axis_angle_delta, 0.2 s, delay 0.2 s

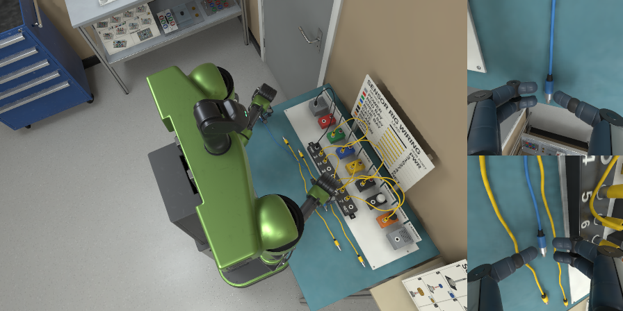R 384 -98 879, 34 -13 -93, 93 -11 35, 20, tips 0 -19 129, 12 18 130, -12 19 131. L 318 431 872, 21 8 -97, -98 1 -21, 21, tips 0 20 129, 12 -19 130, -12 -18 131. Base. Camera 8 -379 2434, 6 40 -92, 92 -39 -11

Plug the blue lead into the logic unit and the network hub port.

right position: 0.4 -0.3 -3.4; rotation: 0.08 0.99 0.08 4.7; gripper: 2.0; thumb: 0.0 0.0 0.0; index: 0.0 0.0 0.0; middle: 0.0 0.0 0.0
left position: -0.2 0.2 -2.8; rotation: -0.01 0.65 0.76 4.7; gripper: 2.1; thumb: 0.0 -0.1 0.0; index: 0.0 0.0 0.1; middle: 0.0 0.0 0.0
base: 0.0 0.0 0.0
